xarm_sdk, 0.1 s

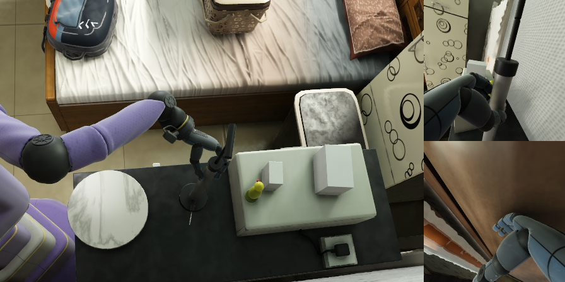R 400 -136 82, 29 69 -67, 76 -59 -28, 83, tips 17 -11 104, 26 92 107, 7 92 107. L 531 506 298, 59 -53 -61, -67 -74 -1, 20, tips 19 -22 106, 26 -57 107, 7 -57 107. Camera 604 204 1371, -10 33 -94, 78 61 13
right.set_servo_cartesian([400.4, -136.0, 82.0, -157.3, -43.7, 36.1])
right.set_gripper_position(850)
right.move_thumb(16.7, -10.8, 104.2)
right.move_index(26.3, 91.7, 106.6)
right.move_middle(7.2, 91.7, 106.6)
left.set_servo_cartesian([531.1, 505.6, 298.3, -179.4, -52.4, -42.9])
left.set_gripper_position(204)
left.move_thumb(18.7, -21.7, 105.6)
left.move_index(26.3, -57.1, 106.6)
left.move_middle(7.2, -57.1, 106.6)

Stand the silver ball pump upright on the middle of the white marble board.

right.set_servo_cartesian([401.0, -135.8, 81.9, -157.3, -43.7, 36.1])
left.set_servo_cartesian([531.5, 506.0, 298.9, -179.4, -52.4, -42.9])
left.set_gripper_position(49)
left.move_thumb(20.2, -48.9, 95.2)
left.move_index(26.3, -37.0, 97.5)
left.move_middle(7.2, -46.7, 103.0)
